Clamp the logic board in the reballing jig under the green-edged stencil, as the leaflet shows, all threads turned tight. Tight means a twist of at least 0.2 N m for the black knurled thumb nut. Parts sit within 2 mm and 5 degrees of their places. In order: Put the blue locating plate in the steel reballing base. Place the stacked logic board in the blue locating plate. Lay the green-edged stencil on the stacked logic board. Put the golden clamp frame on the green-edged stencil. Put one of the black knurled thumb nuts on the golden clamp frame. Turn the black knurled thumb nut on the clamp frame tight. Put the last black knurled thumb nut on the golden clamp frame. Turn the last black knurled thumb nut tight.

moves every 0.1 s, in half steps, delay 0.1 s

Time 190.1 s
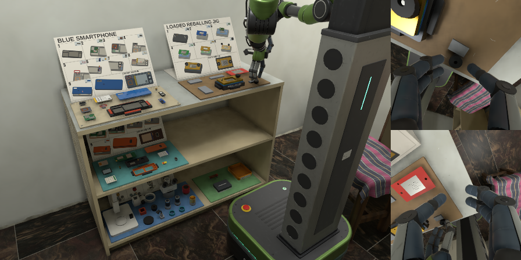C532 R589625656500600500599500511032t500475645i512524647m488524647e637556577 L577644613498600497561504579039t500528645i512472647m488472646e557556521

L499522499
L499518499
hold
hold
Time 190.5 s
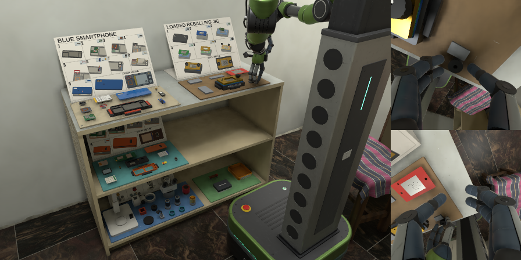C532 R589625656500600500599500511032t500475645i512524647m488524647e637556577 L577647613498600497561504579039t500528645i512472647m488472646e557555523

hold
L500500497
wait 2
Lt500492500i500508500m500508500
Lt500488500i500512500m500511500
Lt500488500i500512500m500512500
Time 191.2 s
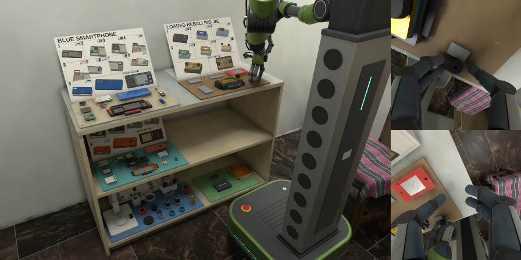C532 R589625656500600500599500511032t500475645i512524647m488524647e637556577 L577648613498600497561504579032t500524646i512476647m488476646e557555523

Lm500508500
Lt500497499i500503499m500502500
Lt500494497i500505498m500503498
Lt500493496i500505497m500504497
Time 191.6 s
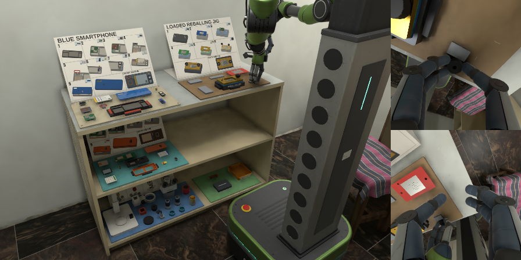C532 R589625656500600500599500511032t500475645i512524647m488524647e637556577 L577648613498600497561504579019t500518646i512482647m488482647e557555523

Lt500491497i500507498m500507498
Li500508498
hold
Lm500507498
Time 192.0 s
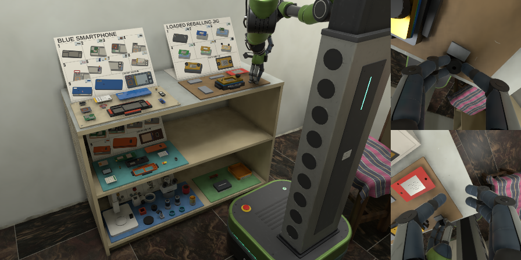C532 R589625656500600500599500511032t500475645i512524647m488524647e637556577 L577648613498600497561504579017t500517645i512483647m488482647e557555523

hold
Lt500491497i500508497
L499490499
L499476499
L499448496
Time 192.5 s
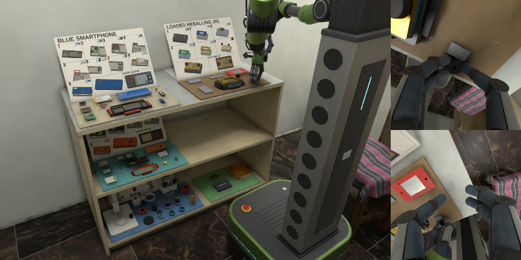C532 R589625656500600500599500511032t500475645i512524647m488524647e637556577 L577647613498600497561504579017t500517645i512483647m488483647e557556522

L496424496
L479418492499492501500
L454428486499484501500
L413452477500468500500
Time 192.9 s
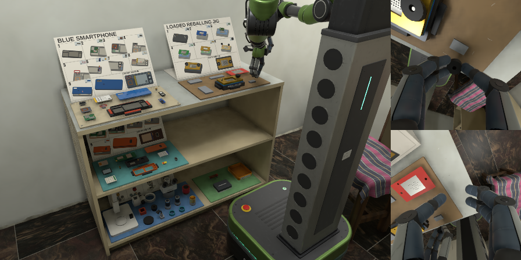C532 R589625656500600500599500511032t500475645i512524647m488524647e637556577 L574635612497600496558504581017t500517645i512483647m488483647e556557516

L379474468500456500500
L354490461500448500500
L344496460499444501500
L347502460493444501500
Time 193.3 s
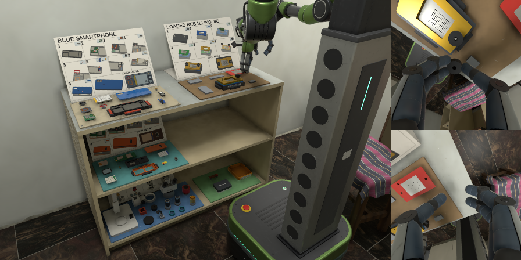C532 R589625656500600500599500511032t500475645i512524647m488524647e637556577 L553632607499600496535504594017t500517645i512483647m488483647e553559508

R500498497 L360506464490448501500
L393512474496460501500
L430514481503474503500
L464512487507486504500
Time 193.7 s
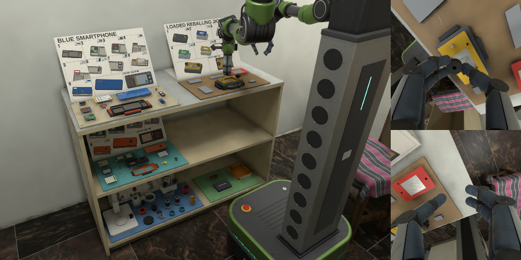C532 R589625656500600500599500511032t500475645i512524647m488524647e637556577 L534633602501600493511507599017t500517645i512483647m488483647e551559506

hold
hold
hold
hold
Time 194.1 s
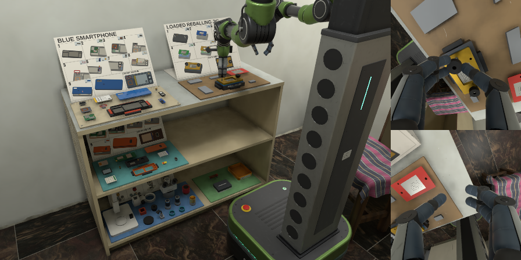C532 R589625655500600500599500511032t500475645i512524647m488524647e637556577 L532634601499600495508505600017t500517645i512483647m488483647e551560504

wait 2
L500500500
L499502501
L499504501
L499508501
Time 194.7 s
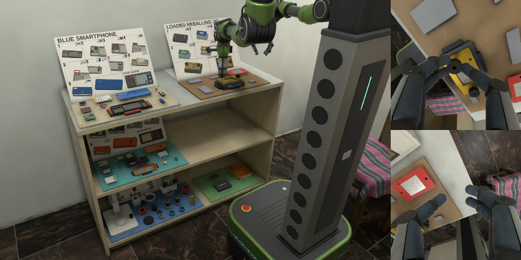C532 R589625656500600500599500511032t500475645i512524647m488524647e637556577 L532635602499600495508505600017t500517645i512483647m488483647e551560505

L500510500
L501512499
L500512497
L500512497
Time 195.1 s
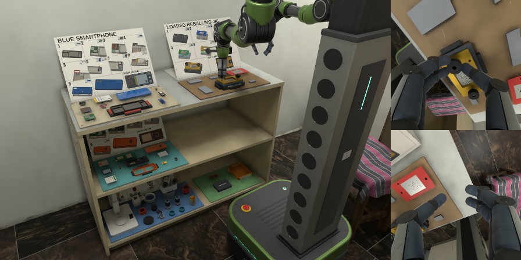C532 R589625656500600500599500511032t500475645i512524647m488524647e637556577 L532637602499600495508505600017t500517645i512483647m488483647e550559505

L500512497501500499500
L500498497500500500500
hold
hold
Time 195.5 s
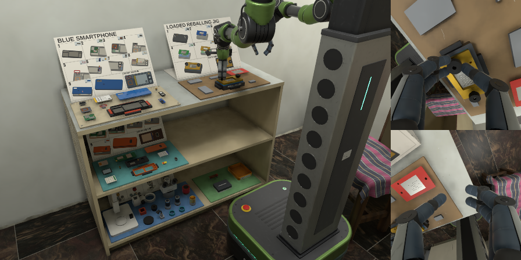C532 R589625656500600500599500511032t500475645i512524647m488524647e637556577 L532637602499600495508505600017t500517645i512483647m488483647e550559505

hold
hold
hold
L501498499501500499500
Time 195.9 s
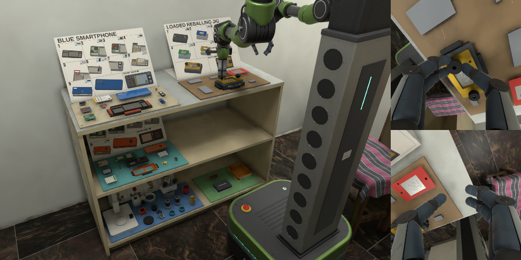C532 R589625656500600500599500511032t500475645i512524647m488524647e637556577 L532637602499600495508505600017t500517645i512483647m488483647e550559505

L501496499t500492497m500508497
L500492497
L500488497
L500490497
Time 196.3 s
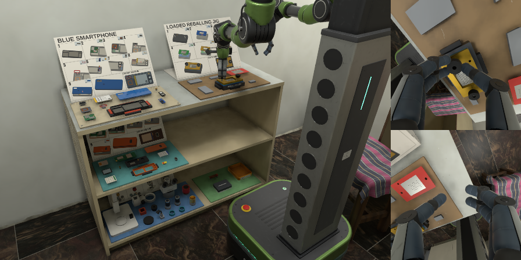C532 R589625656500600500599500511032t500475645i512524647m488524647e637556577 L532636602500600496509504600017t500517645i512483647m488483646e550559505

L500492497
L500494500
hold
hold
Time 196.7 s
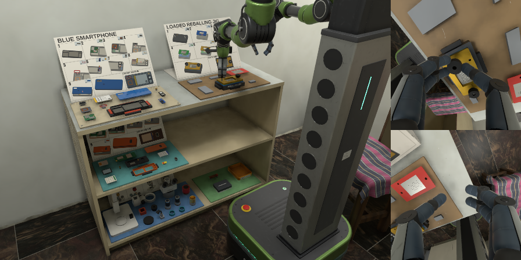C532 R589625656500600500599500511032t500475645i512524647m488524647e637556577 L532635602500600496508504600017t500517645i512483647m488483646e551560505

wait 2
L500500497
L500502494
L500506494499500501500
L500508494
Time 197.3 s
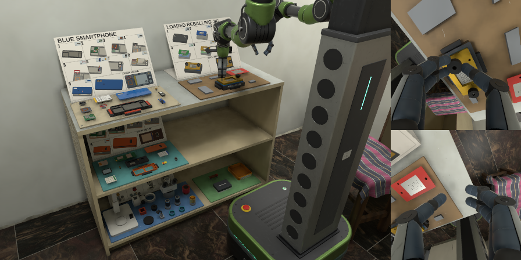C532 R589625656500600500599500511032t500475645i512524647m488524647e637556577 L532636602500600495508505600017t500517645i512483647m488483646e551560505

L500510497
L501512499
L501512499
L501514499
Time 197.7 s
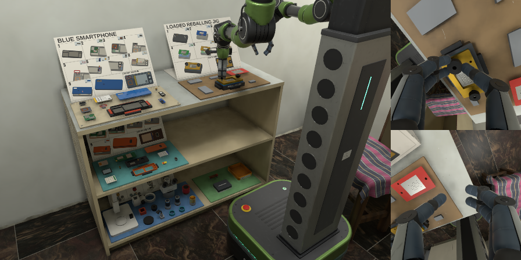C532 R589625656500600500599500511032t500475645i512524647m488524647e637556577 L532638602499600495508505600017t500517645i512483647m488483646e550559505

L500510497
hold
L500502497
hold
hold
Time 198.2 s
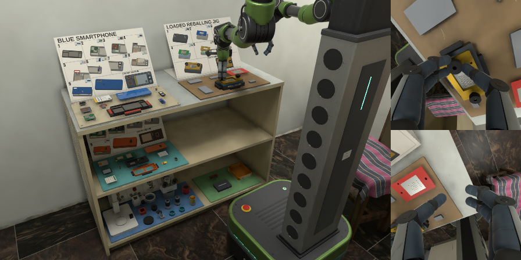C532 R589625656500600500599500511032t500475645i512524647m488524647e637556577 L532639602499600495508505600017t500517645i512484646m488483646e550559506

L500498497
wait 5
L500500497500530500500
L502500496500564500500
L503500494500600500500
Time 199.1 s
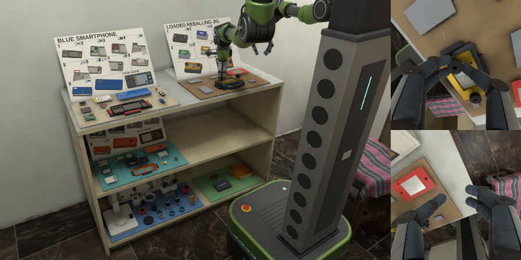C532 R589625656500600500599500511032t500475645i512524647m488524647e637556577 L532639602499600495516505599017t500518645i512484646m488484646e550559506

L503500494501626499500i500506498m500506498
L503500497501642499500
L502500496500648497500
L502500496500650497500
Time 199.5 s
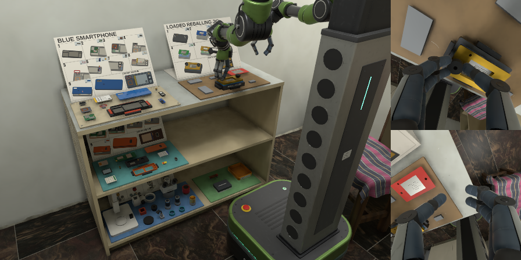C532 R589625656500600500599500511032t500475645i512524647m488524647e637556577 L532639601495600497581506558017t500518645i512484646m488484646e547558514

L502498496499650496500
L502498496499650496500
L500500494497650497500
L500500494499650499500
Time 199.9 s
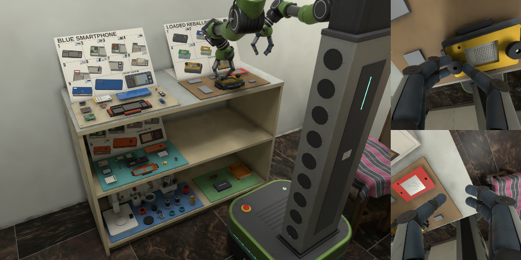C532 R589625656500600500599500511032t500475645i512524647m488524647e637556577 L532639601494600501599506489017t500518645i512484646m488484646e543554526

L500498494497650500500
L499498496497650500500
L499498496497650500500
L497498497497650500500
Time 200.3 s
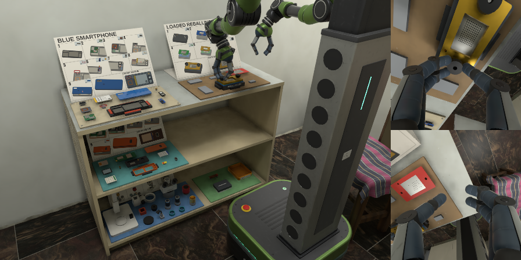C532 R589625656500600500599500511032t500475645i512524647m488524647e637556577 L532639601498600505549506413017t500518645i512484646m488484646e543550535

L497498497496650501500
L497498497497650503500
L497500497497650503500
L499500499499652501500
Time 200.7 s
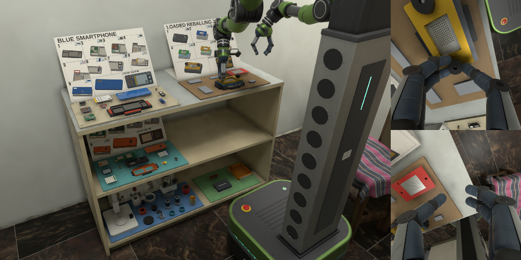C532 R589625656500600500599500511032t500475645i512524647m488524647e637556577 L532639601502600505479506402017t500518645i512484646m488484646e548550535

L497500500499652501500
L497500500500652503500
L497498500500650503500
L500498500501650504500
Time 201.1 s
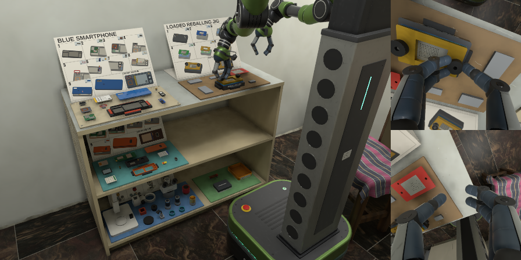C532 R589625655500600500599500511032t500475645i512524647m488524647e637556577 L532639601506600501409506460017t500518645i512484646m488484646e551554525

L500500500501650504500
L500500500503652503500
L500500500501650501500
L503498500503642500500
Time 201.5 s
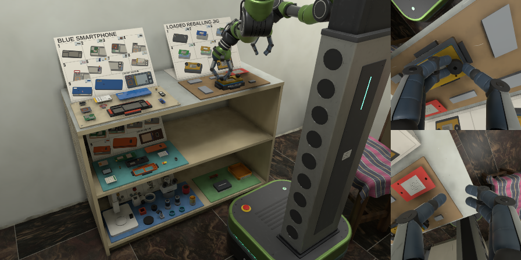C532 R589625656500600500599500511032t500475645i512524647m488524647e637556577 L532639601505600497405506532017t500518645i512484646m488484646e552558513

L503500500503634500500
L501500499504604502500
L500498500504564502500
hold
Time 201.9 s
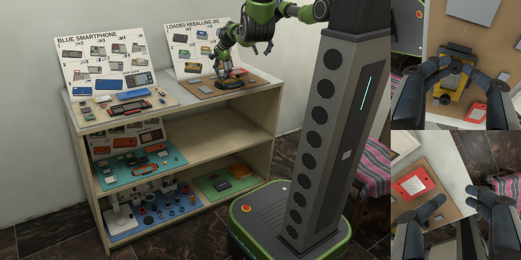C532 R589625656500600500599500511032t500475645i512524647m488524647e637556577 L532639601502600495450505586017t500518645i512484646m488484646e551559506

hold
hold
hold
hold
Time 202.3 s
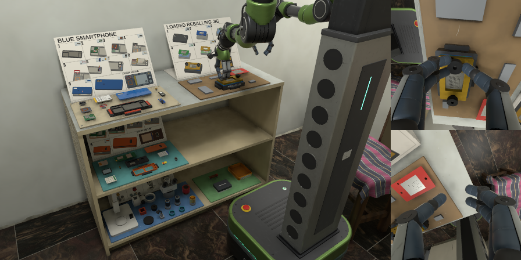C532 R589625656500600500599500511032t500475645i512524647m488524647e637556577 L532639602502600495454505589017t500518645i512484646m488484646e551559506

L500500497501496499500t500493498i500504499m500504499
L500500497500488500500t500498500i500501500m500501500
L500498497500460500500t500501500i500499500m500499500
L500498497500428500500t500502500i500498500m500498500
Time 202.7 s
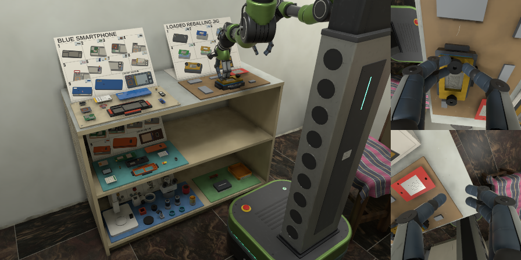C532 R589625656500600500599500511032t500475645i512524647m488524647e637556577 L532639601502600496447505585019t500519646i512483647m488483646e552559506

L500498497500392500500t500503500i500496500m500497500
L499496499501366501500t500503500m500497500
L497494497500350503500
L497494500501344504500
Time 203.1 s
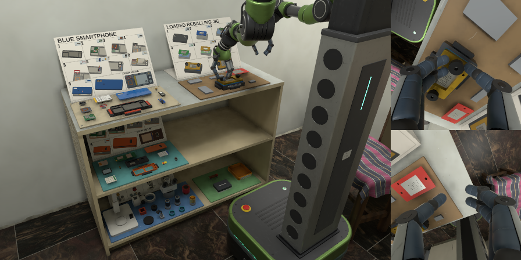C532 R589625656500600500599500511032t500475645i512524647m488524647e637556577 L532639601506600498403506523026t500523646i512480647m488480646e552558513

L499494499500340503500i500498500m500499500
L499496499500340503500m500498500
L500496497499340501500
L500496497497340500500
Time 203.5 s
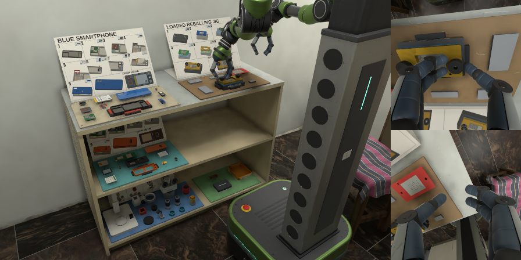C532 R589625656500600500599500511032t500475645i512524647m488524647e637556577 L532639601504600504415505448028t500523646i512478647m488478646e551554526

L502496496497340500500
L500496494497340500500
L502496496497340497500
L502496496497340497500
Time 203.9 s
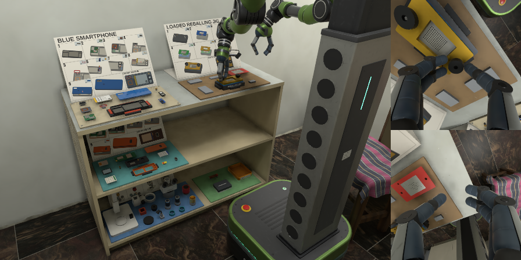C532 R589625656500600500599500511032t500475645i512524647m488524647e637556577 L532639601499600506499506400028t500523646i512478647m488478646e547550536

L503496497500340497500
L503498497500340497500
L503498497500340497500
L503498497502340496500
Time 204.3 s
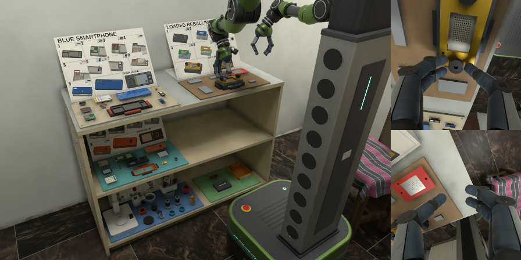C532 R589625656500600500599500511032t500475645i512524647m488524647e637556577 L532639601495600504569506428028t500523646i512478647m488478646e543551533

L503496500502340496500
L503498500502340496500
L503498500503338497500
L503498500503338497500
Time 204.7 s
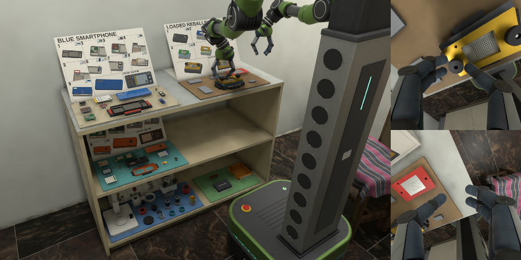C532 R589625656500600500599500511032t500475645i512524647m488524647e637556577 L532639601494600499599506509028t500523646i512478647m488478646e544555522

L500498500504338499500
L501498501504342499500
L501500501506350500500
L500500503506360500500
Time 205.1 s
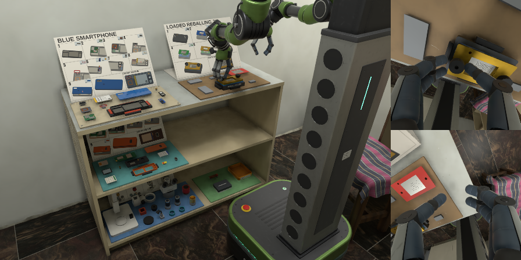C532 R589625655500600500599500511032t500475645i512524647m488524647e637556577 L532639601498600494547507588028t500523646i512478647m488478646e548559510

L500498503507388502500
L500496506507430502500
hold
hold
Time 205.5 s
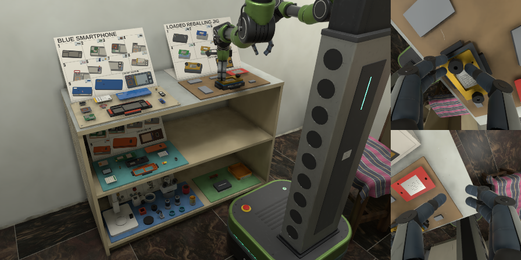C532 R589625656500600500599500511032t500475645i512524647m488524647e637556577 L532639602499600496509504599028t500523646i512478647m488478646e550559505

hold
L500500497
L500500497500500500500t500495500i500504500m500504500
L502500496i500505500m500510500
L502498496500502500500t500494500i500505500
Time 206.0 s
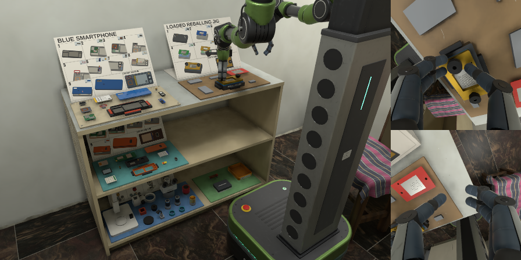C532 R589625656500600500599500511032t500475645i512524647m488524647e637556577 L532639602499600496508504600024t500521646i512480647m488480646e550559505

Lt500494500i500505500m500505500
L500498497500504500500t500499500i500505500m500498500
L500500497500510500500t500496498i500502499m500504499
L500500497500518500500t500491496i500505497m500508497
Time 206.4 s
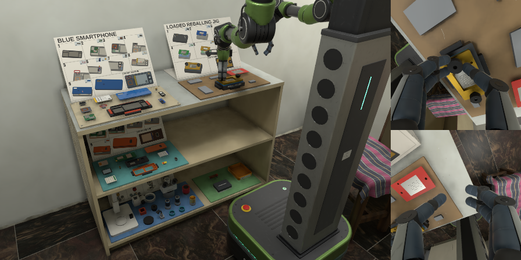C532 R589625656500600500599500511032t500475645i512524647m488524647e637556577 L532639602499600496510504599020t500519647i512483647m488483647e550559505

L501500499500540500500t500489496i500506497m500509497
L502498496500566500500
L502498496499602499500
L502498496499630499500t500489496i500507498
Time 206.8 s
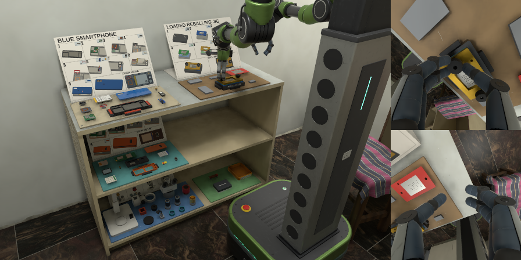C532 R589625656500600500599500511032t500475645i512524647m488524647e637556577 L532639601497600495541505591017t500519646i512484646m488485646e549559507

L502498496499648499500t500488495m500508497
L502498496501656499500t500487495i500508498
L502498496500660497500m500509497
L502498496500662497500i500508497
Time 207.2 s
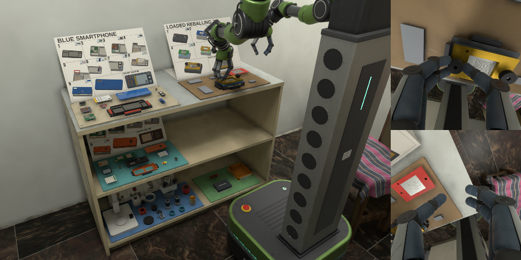C532 R589625656500600500599500511032t500475645i512524647m488524647e637556577 L533639601494600498591506540017t500518645i512484646m488485646e545557518

L499496496497662497500
L499496496497660497500
L499496496496660498500
L499496496496660498500
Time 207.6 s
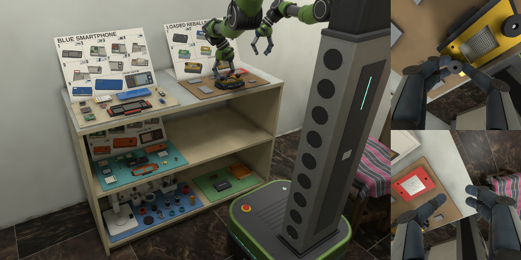C532 R589625656500600500599500511032t500475645i512524647m488524647e637556577 L532639601495600504582506444016t500518645i512484646m488485646e543552531

L499496496497660500500
L499496496497660500500
L500496497497660503500
L500496497497662503500
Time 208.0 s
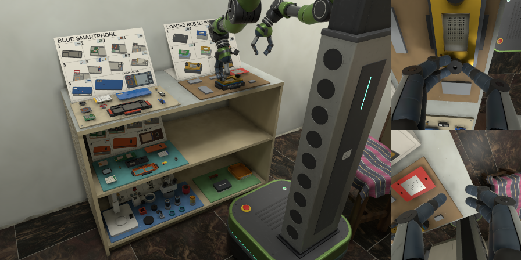C532 R589625656500600500599500511032t500475645i512524647m488524647e637556577 L532639601500600506519506402016t500518645i512484646m488485647e545549536

L500496497497662503500
L499496499497662503500
L499496499498662504500
L499496499500662503500
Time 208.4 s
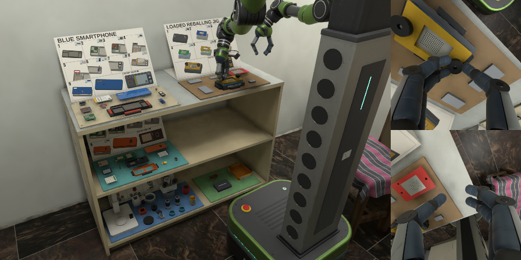C532 R589625656500600500599500511032t500475645i512524647m488524647e637556577 L532639601504600504435506424017t500518645i512484646m488485647e550553530

L501496499500662503500
L501496499500662503500
L501498499501662504500
L501498499503660503500
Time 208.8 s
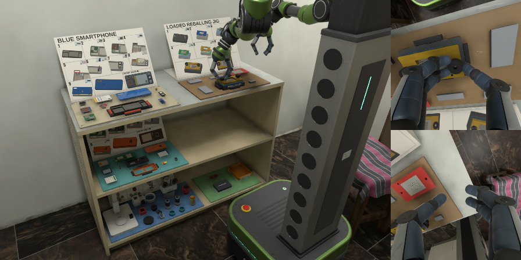C532 R589625656500600500599500511032t500475645i512524647m488524647e637556577 L532639601506600498401506515017t500518645i512484646m488485647e552557517

L501496499504652502500
L503496497504642502500
L500496497506612503500
L499496499506570503500
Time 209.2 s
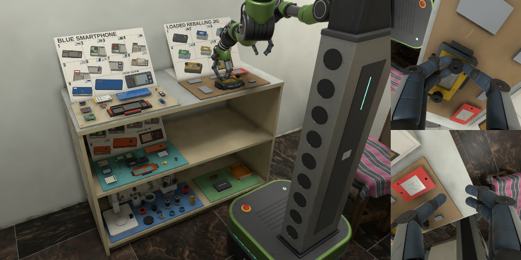C532 R589625656500600500599500511032t500475645i512524647m488524647e637556577 L532639601503600494442506581017t500519645i512485646m488486646e552559507

hold
hold
hold
hold
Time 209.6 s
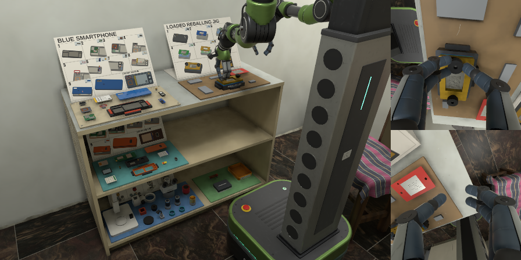C532 R589625656500600500599500511032t500475645i512524647m488524647e637556577 L532639601502600496454505589016t500519645i512485646m488486647e552559506

hold
L499496499500496500500t500490497i500505499m500506498
L500496497500488500500t500497499i500502499m500502499
L499496496500460500500t500501500i500499500m500499500
L499496496500428500500t500502500i500498500m500498500
